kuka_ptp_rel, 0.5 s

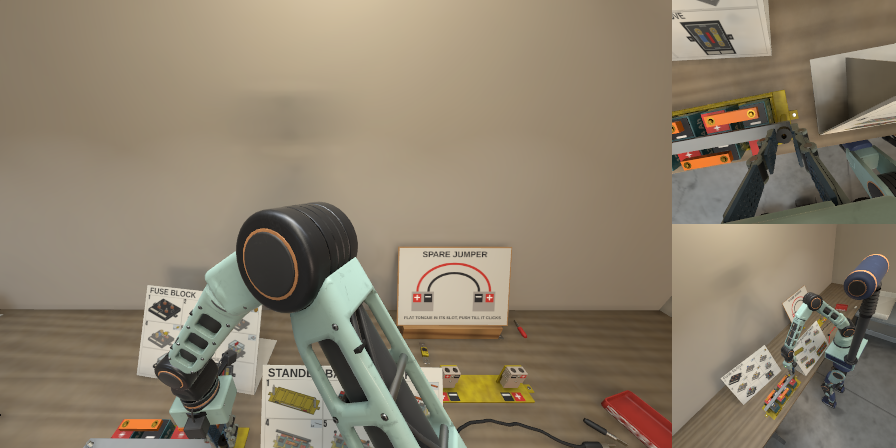R joints -42 36 22 112 -22 37 -106, 257 394 132, 0 -1 -100, 7 -100 1, 24. Torso joints 450. Base. Camera 12 135 798, 90 0 -44, 0 -100 0

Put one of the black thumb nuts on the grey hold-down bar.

PTP_REL {A1 -1.35, A2 0.98, A3 -1.69, A4 -0.27, A5 0.60, A6 -1.09, A7 -0.55}
GRIP(12.6)
SET_torso({t1 -0.8})
